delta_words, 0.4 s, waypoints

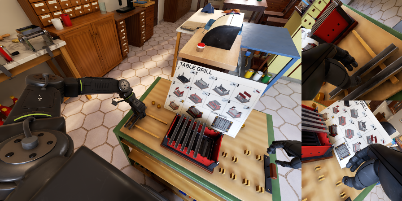R 414 427 125, -1 99 11, -10 -11 99, 18, tips 13 24 104, 20 55 106, 6 55 106, -8 34 55, -18 33 49. L -70 594 401, 1 100 0, -87 1 49, 19, tips 12 -23 105, 20 -55 106, 5 -55 105, -8 -34 55, -18 -33 50. Base. Head 29 49. Camera 641, 0 75 66, 100 0 0

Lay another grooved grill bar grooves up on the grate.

R right 0t500500500m500499500r500500499l500500499 L down 11 tipaway 0 open 1t500500500i500500500m500500500r500500499l500500500 B500500500
